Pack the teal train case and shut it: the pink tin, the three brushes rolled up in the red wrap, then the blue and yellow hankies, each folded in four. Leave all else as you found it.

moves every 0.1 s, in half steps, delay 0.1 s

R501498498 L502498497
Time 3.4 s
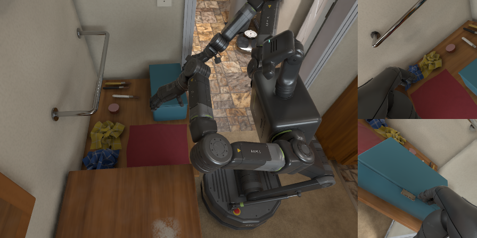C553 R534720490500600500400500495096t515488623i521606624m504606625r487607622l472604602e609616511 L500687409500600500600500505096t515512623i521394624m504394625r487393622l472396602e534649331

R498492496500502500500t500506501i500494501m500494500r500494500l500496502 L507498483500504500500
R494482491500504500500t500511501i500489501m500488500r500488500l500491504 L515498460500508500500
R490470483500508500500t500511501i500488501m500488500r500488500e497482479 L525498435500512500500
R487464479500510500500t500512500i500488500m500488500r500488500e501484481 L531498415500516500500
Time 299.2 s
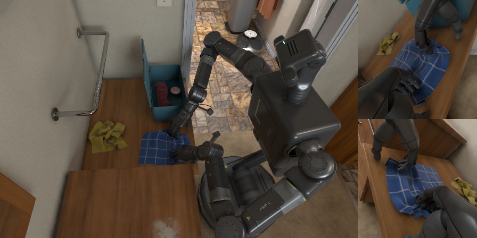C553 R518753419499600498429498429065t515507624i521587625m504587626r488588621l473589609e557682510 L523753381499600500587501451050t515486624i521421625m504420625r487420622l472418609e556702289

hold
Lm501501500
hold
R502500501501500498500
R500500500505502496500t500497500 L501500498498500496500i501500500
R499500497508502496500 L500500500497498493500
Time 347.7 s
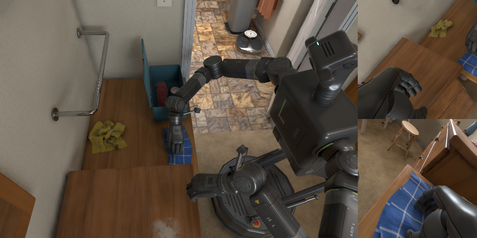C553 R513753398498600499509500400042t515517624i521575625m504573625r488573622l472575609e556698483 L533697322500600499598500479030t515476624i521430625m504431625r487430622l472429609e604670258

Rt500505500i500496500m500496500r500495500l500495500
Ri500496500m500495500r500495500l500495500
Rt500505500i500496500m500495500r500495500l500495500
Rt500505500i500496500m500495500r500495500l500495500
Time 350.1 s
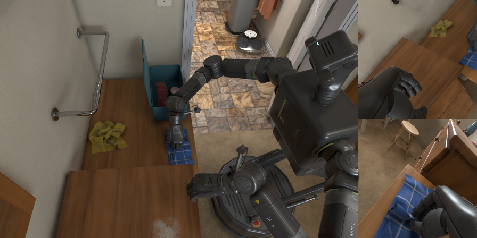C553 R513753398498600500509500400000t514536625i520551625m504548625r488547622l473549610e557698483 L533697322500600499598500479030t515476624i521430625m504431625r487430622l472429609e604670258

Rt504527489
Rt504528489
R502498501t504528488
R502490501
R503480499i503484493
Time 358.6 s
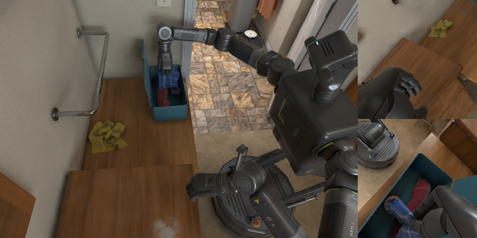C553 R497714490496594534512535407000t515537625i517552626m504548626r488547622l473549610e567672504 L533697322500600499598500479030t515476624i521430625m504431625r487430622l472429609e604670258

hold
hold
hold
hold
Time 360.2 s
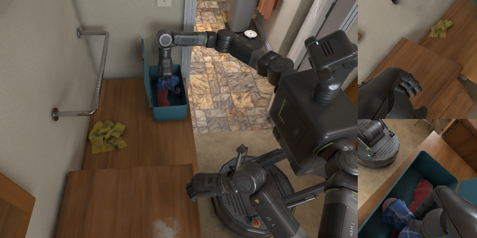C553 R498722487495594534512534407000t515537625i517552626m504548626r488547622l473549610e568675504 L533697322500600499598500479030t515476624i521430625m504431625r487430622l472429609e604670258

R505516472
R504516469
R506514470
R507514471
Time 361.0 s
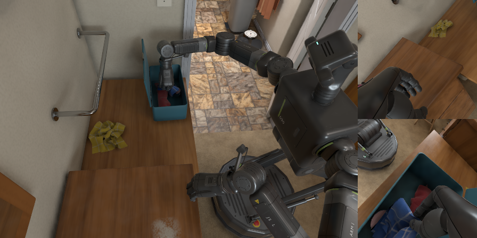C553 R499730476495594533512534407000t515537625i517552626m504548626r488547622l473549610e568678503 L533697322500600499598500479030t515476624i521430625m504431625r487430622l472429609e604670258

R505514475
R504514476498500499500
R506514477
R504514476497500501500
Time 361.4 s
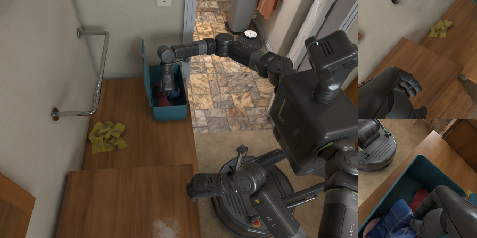C553 R500733471495594532512533406000t515537625i517552626m504548626r488547622l473549610e567680502 L533697322500600499598500479030t515476624i521430625m504431625r487430622l472429609e604670258

R505514475e497500498
R506516473497500501500
R505514475497500501500
R506514473496500499500
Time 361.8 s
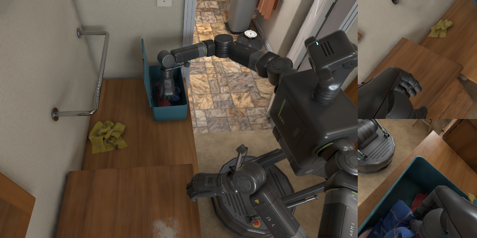C553 R500737466495595531512531406000t515537625i517552626m504548626r488547622l473549610e567680502 L533697322500600499598500479030t515476624i521430625m504431625r487430622l472429609e604670258

R504512476
R504510481
R503508485498500499500
R504504491
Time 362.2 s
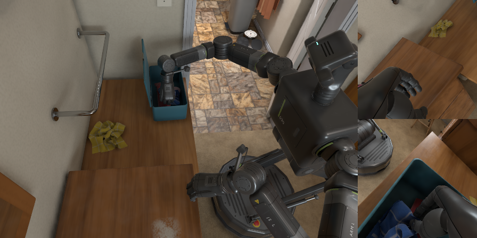C553 R501740461496596529513530405000t515537625i517552626m504548626r488547622l473549610e566682501 L533697322500600499598500479030t515476624i521430625m504431625r487430622l472429609e604670258

hold
hold
hold
R499482509497502501500
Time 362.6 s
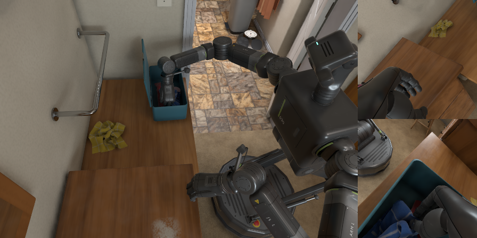C553 R501741460496596529513529405000t515537625i517552626m504548626r488547622l473549610e566682500 L533697322500600499598500479030t515476624i521430625m504431625r487430622l472429609e604670258

R498466518493502500500
R499452523488504499500
R500448524487504498500
R501444523486506500500
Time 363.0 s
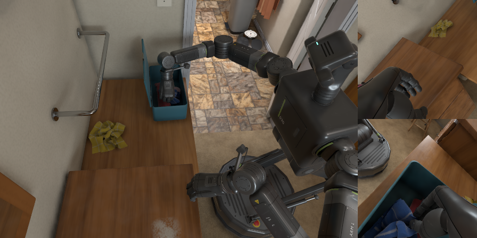C553 R501736462497597524511524404000t515537625i517552626m504548626r488547622l473549610e567681502 L533697322500600499598500479030t515476624i521430625m504431625r487430622l472429609e604670258

R501442520486508500500
R502438518486512500500
R504436515484514499500
R507434512486518500500
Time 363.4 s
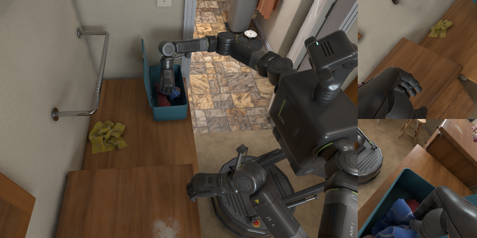C553 R501724467498599514506514401000t515537624i517552626m504548626r488547622l473549610e570678505 L533697322500600499598500479030t515476624i521430625m504431625r487430622l472429609e604670258

R507436507488518499500
R509432504490520500500
R510428500493524500500
R514424497493528500500
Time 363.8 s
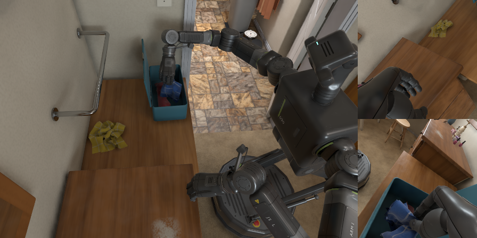C553 R502711468499600505493505400000t515537624i517552626m504548626r488547622l473549610e574674508 L533697322500600499598500479030t515476624i521430625m504431625r487430622l472429609e604670258

R519428496494530501500
R522440496496530502500
R526454494497530501500
R533472494498532499500
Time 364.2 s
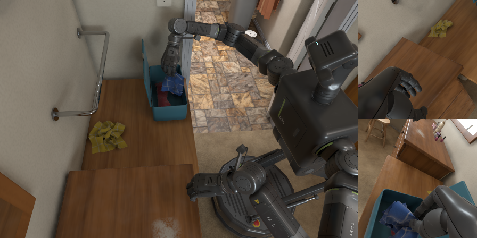C553 R505697468499600501472501404000t515537624i517552626m504548626r488547622l473549610e580670512 L533697322500600499598500479030t515476624i521430625m504431625r487430622l472429609e604670258

R541484494500532500500
R552492494500532500500
R561494493499530502500
R561496493499528502500
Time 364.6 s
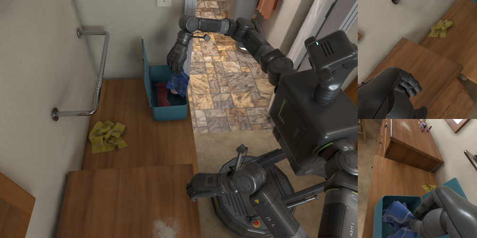C553 R513694467500600501451500413000t515537624i517552626m504548626r488547622l473549610e591665517 L533697322500600499598500479030t515476624i521430625m504431625r487430622l472429609e604670258

R555498494498524499500
R549510495498522499500e561480510
R542524495500518500500e556480507
R537538496500516500500e548482504
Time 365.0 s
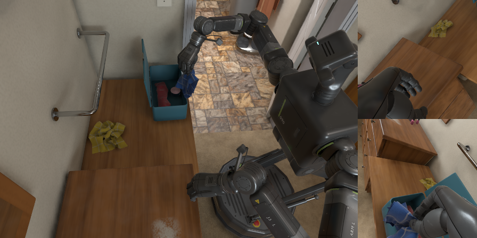C553 R524694466500600500436500423000t515537624i517552626m504548626r488547622l473549610e606659520 L533697322500600499598500479030t515476624i521430625m504431625r487430622l472429609e604670258

R534550496500514500500
R529550496500512500500
R524542497500508500500
R513522499
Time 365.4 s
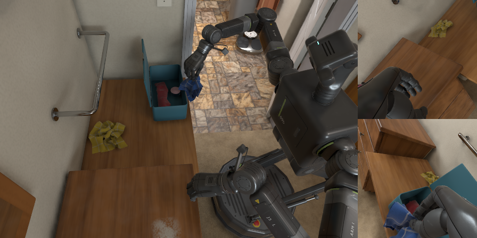C553 R531704465499600500428500431000t515537624i517552626m504548626r488547622l473549610e615655521 L533697322500600499598500479030t515476624i521430625m504431625r487430622l472429609e604670258

hold
hold
R501498498
hold
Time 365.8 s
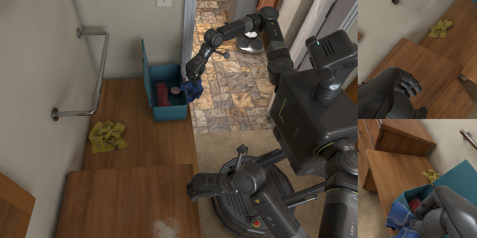C553 R533707465499600500427499432000t515537624i517552626m504548626r488547622l473549610e617654520 L533697322500600499598500479030t515476624i521430625m504431625r487430622l472429609e604670258

hold
hold
hold
R500498500
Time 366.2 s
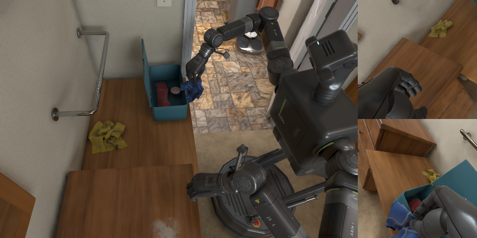C553 R533707465499600500427499432000t515537624i517552626m504548626r488547622l473549610e617654520 L533697322500600499598500479030t515476624i521430625m504431625r487430622l472429609e604670258

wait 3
R501498498
Lt500502500i500498500m500497500r500497500l500497500
R508486491500490500500 L500494507507502497500t500508500i500492500m500492500r500492500l501492500
R514472483500480500500 L499490516512504496500t500513500i500487500m500487500r500488500l501489500
R517458478500470500500 L497486522519506496500t500517500i500484500m500484500r501487500l501486500
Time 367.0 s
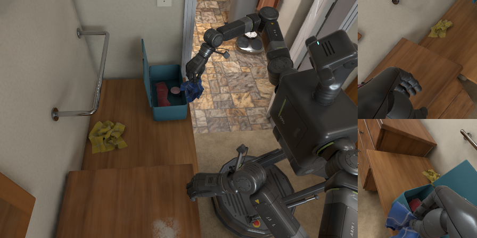C553 R533707465499600500429500430000t515537624i517552626m504548626r488547622l473549610e617654520 L533696323500600501598500479035t515478624i521428625m504428625r487427622l472425609e604670258

R520454475501464498500 L496486527522506496500t500518500i500483500m500483500r500484500l500487499
R521458473501462498500 L495486528523506494500t500519500i500482500m500482500r500483500l500487497
R520466470498460499500 L496490531523508494500t501515500i500483499m500482500r500480500l500487495
R516478470498462499500 L494494530522506493500t500513499i500488499m500487500l500489495
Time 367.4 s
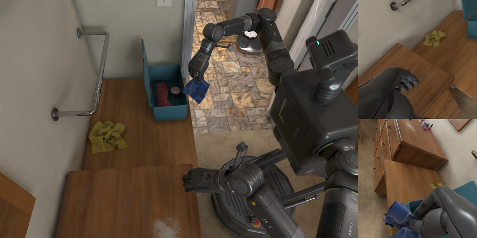C553 R537698460499600501447500415000t515537624i517552626m504548626r488547622l473549610e613656521 L532694329504599515597500474078t515499625i521406626m504407626r487408622l473408608e603672259

R513488470500464500500 L496498531522506493500r500491499l499492496
R511494469501466498500 L494500530521506495500l499495498
R510494468501466498500 L495500528521506495500
R508494467500464500500 L494500530519504494500
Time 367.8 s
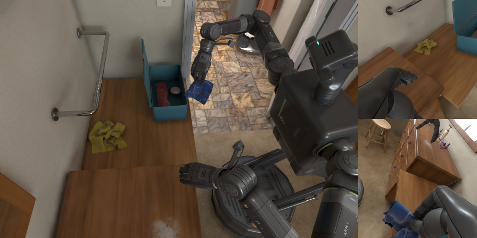C553 R540695454500600500471500404000t515537624i517552626m504548626r488547622l473549610e606659520 L531693336510595530595499470096t515512623i521396625m504394626r487393621l472396602e600674260

R511494466500464500500 L496500531519504494500
R511494466500464500500 L496500534519506494500
R509494465500464500500 L497498532519506494500
R506496466500466500500 L496500534519506494500
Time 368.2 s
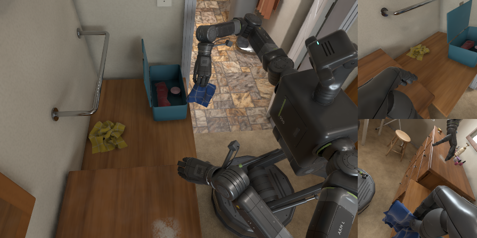C553 R541695447500600500497500400000t515537624i517552626m504548626r488547622l473549610e597663518 L530693343516590542594499466096t515512623i521396625m504394626r487393621l472397603e598678263

R508498467500466500500 L495500533518504495500
R508496467500466500500 L496500534518506495500
R508496467500468500500 L499500533516506494500
R506496466500468500500 L500502536516506494500
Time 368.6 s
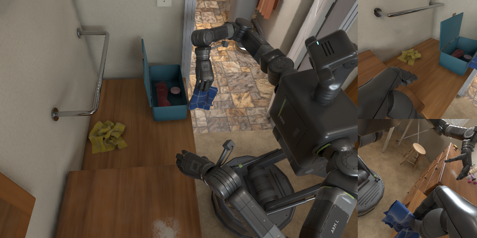C553 R542694440500600500522500402000t515537624i517552626m504548626r488547622l473549610e586667515 L529693351521583552593500462096t515512623i521396625m504394626r487393621l472397603e595682266

R506498466500468500500 L499502538517504492500e485514514
R506498463500466500500 L499506540517504492500
R507498461500466500500e446510466 L500508543517504492500
R507498461500464500500 L500514546517506492500
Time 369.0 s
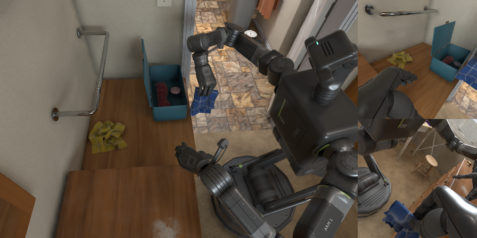C553 R543694433500600500544500410000t515537624i517552626m504548626r488547622l473549610e575670509 L528694359528575560591499459096t515512623i521396625m504394626r487393621l472397603e591685269

R507498461500464500500 L498514545517504492500
R507500461500464500500 L498516545517504492500
R506500463500466500500 L498516545517504492500
R505498465500468500500 L500518543517504492500
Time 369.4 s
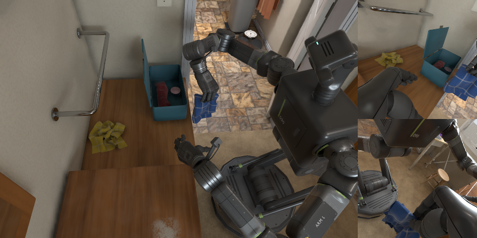C553 R544694426500600500566500424000t516537624i517552626m504548626r488547622l473549610e564673501 L528697369534565568590499455096t515512623i521396625m504394626r487393621l472397603e588691275

R505498467500470500500 L499516540514504493500
R506498470500472500500 L501516537514504493500
R506500473500474500500 L500512532512502493500
R504498476500480500500 L500510524511502495500
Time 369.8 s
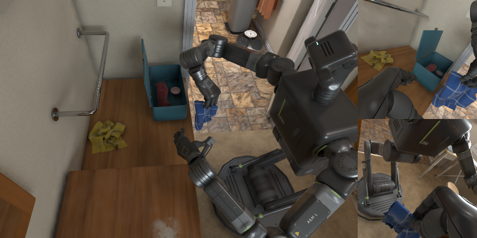C553 R545695419500600500581500441000t516537624i517552626m504548626r488547622l473549610e556675492 L528701379540555573588500452096t515512623i521396625m504394626r487393621l472397603e585697281

R502498482502484501500 L501506520507502497500
R502498489 L503504514
R503498495500496500500
hold
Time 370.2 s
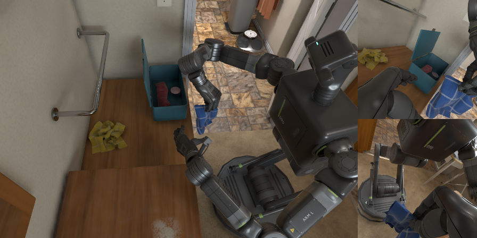C553 R545695415500600501587500451000t516537624i517552626m504548626r488547622l473549610e552675487 L527702383542550575587500451096t515512623i521396625m504394626r487393621l472397603e584701284

hold
hold
hold
hold
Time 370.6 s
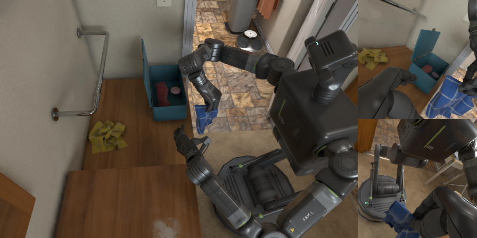C553 R545695415500600500587500451000t516537624i517552626m504548626r488547622l473549610e552675487 L527702383542550575587500451096t515512623i521396625m504394626r487393621l472397603e584701284

hold
hold
hold
hold
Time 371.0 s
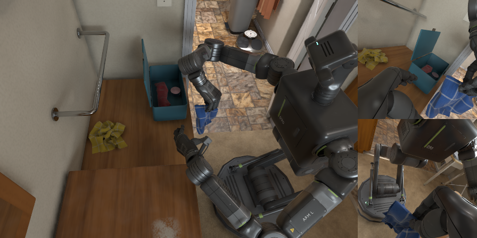C553 R545695415500600500587500451000t516537624i517552626m504548626r488547622l473549610e552675487 L527702383542550575587500451096t515512623i521396625m504394626r487393621l472397603e584701284

hold
hold
hold
hold
R503498499500492500500 L501496503502504501500t500495502i500501501m500501500r500503500l500502501
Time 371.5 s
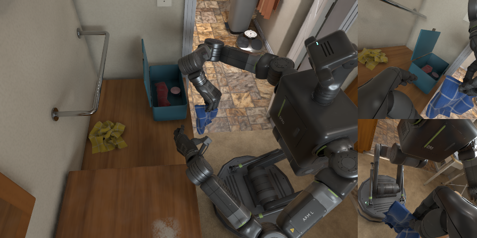C553 R545695415500600500587500451000t516537624i517552626m504548626r488547622l473549610e552675487 L527702383542550575587500451096t515512623i521396625m504394626r487393621l472397603e584701284

R503498499500484500500e492494490 L500494507502506501500t500489502i500507501m500507500r500508500l500506503
R504498498500478500500 L498492511500510500500t500486501i500512500m500511499r500513500l500510505
R504496498500474500500e487488484 L498490513500512500500t500489500i500512500m500511499r500513500l500511504
R505498496500470500500e487482484 L497488515500512500500i500510500m500511500r500513500l500505502
